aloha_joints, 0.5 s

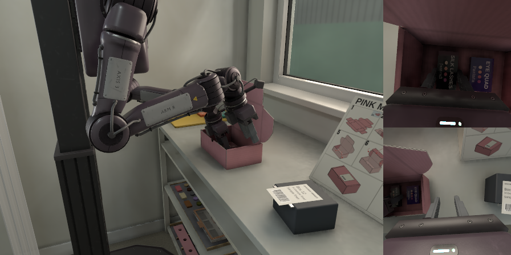R joints -21 7 -3 129 -16 -82 23, 417 -201 152, 43 -1 -90, 0 -100 1, 35. L joints 3 12 -44 95 13 -73 33, 444 45 20, 34 1 -94, 1 -100 0, 49. Torso joints 821. Base. Camera -40 -933 477, 31 89 -32, 94 -34 -3
[0.046, 0.216, -0.763, 1.650, 0.223, -1.280, 0.583, 0.44, -0.363, 0.120, -0.053, 2.244, -0.276, -1.427, 0.395, 0.32, 0.821, 0.000, 0.000, 0.000]

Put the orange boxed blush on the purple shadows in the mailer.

[0.047, 0.216, -0.763, 1.648, 0.223, -1.280, 0.583, 0.81, -0.363, 0.120, -0.053, 2.244, -0.276, -1.427, 0.395, 0.32, 0.821, 0.000, 0.000, 0.000]
